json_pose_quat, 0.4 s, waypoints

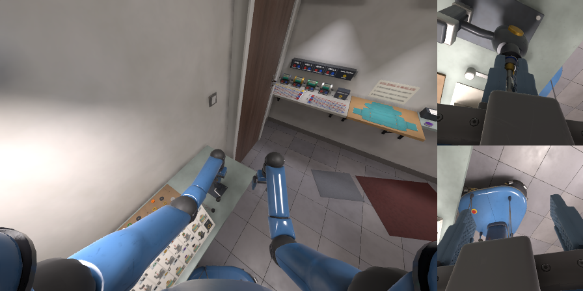R 507 -224 233, 0 0 -100, 0 -100 0, 94. L 600 17 144, 0 0 -100, -36 -93 0, 14. Base. Camera 110 2 962, 69 2 -72, 2 -100 0
{"right": {"position": [0.507, -0.224, 0.233], "rotation": [0.000, 1.000, 0.000, 0.000], "gripper": 0.094}, "left": {"position": [0.600, 0.017, 0.144], "rotation": [0.001, -0.983, 0.182, -0.001], "gripper": 0.014}, "base": [0.000, 0.000, 0.000]}

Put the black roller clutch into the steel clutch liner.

{"right": {"position": [0.508, -0.224, 0.233]}, "left": {"position": [0.600, 0.017, 0.147], "gripper": 0.024}}
